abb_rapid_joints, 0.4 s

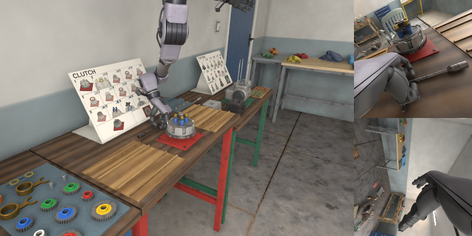R joints 72 -4 16 104 97 -152, 642 -365 508, -59 -67 -45, 68 -71 16, 96, tips 15 -12 123, 26 105 124, 5 106 125, -16 106 122, -40 102 103. L joints 0 3 51 20 -83 -135, 168 282 0, -13 20 -97, 64 76 7, 8, tips 16 -30 108, 22 -61 110, 5 -44 65, -12 -42 57, -28 -39 53. Torso joints 768. Base. Camera -822 459 492, 88 -23 -40, -25 -97 2
T_ROB_R: MoveAbsJ [71.8,-3.8,16.3,104.1,96.5,-151.8], vmax, fine, tool0;
T_ROB_R: g_MoveTo 96.0;
T_ROB_R: Set_thumb [15.0,-12.1,123.1];
T_ROB_R: Set_index [25.9,105.4,124.4];
T_ROB_R: Set_middle [5.0,106.3,125.3];
T_ROB_R: Set_ring [-16.1,106.2,121.7];
T_ROB_R: Set_little [-39.7,102.0,103.2];
T_ROB_L: MoveAbsJ [-0.4,3.2,50.7,20.2,-82.6,-134.6], vmax, fine, tool0;
T_ROB_L: g_MoveTo 7.6;
T_ROB_L: Set_thumb [15.9,-29.8,108.3];
T_ROB_L: Set_index [22.1,-60.8,109.8];
T_ROB_L: Set_middle [5.0,-44.1,65.1];
T_ROB_L: Set_ring [-11.6,-41.8,57.5];
T_ROB_L: Set_little [-27.6,-39.4,52.7];
Set_torso [768.0];
Set_base [0.0,0.0,0.0];

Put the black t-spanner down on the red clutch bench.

T_ROB_R: Set_thumb [15.0,-12.0,123.1];
T_ROB_L: g_MoveTo 7.9;
T_ROB_L: Set_thumb [15.9,-30.0,108.4];
T_ROB_L: Set_index [22.7,-63.0,109.9];
T_ROB_L: Set_middle [5.0,-43.7,72.9];
T_ROB_L: Set_ring [-11.6,-40.5,64.9];
T_ROB_L: Set_little [-27.5,-38.1,58.2];
